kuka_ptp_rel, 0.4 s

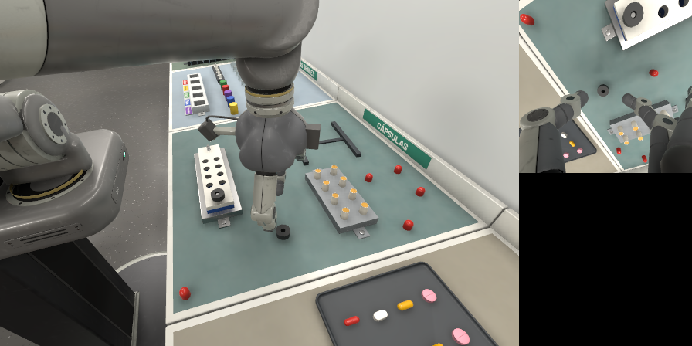R joints 93 60 96 120 -90 96 -62, 449 -188 87, 0 0 -100, 51 86 0, 56, tips 0 -41 176, 30 125 157, 0 39 178, -30 123 158. Torso joints 666. Base. Camera 361 -472 407, 18 74 -65, 96 -28 -6

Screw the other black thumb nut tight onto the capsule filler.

PTP_REL {A1 -2.03, A2 1.86, A3 -4.08, A4 -1.49, A5 -1.89, A6 -1.98, A7 -21.76}
GRIP(56.6)
SET_torso({t1 -1.5})
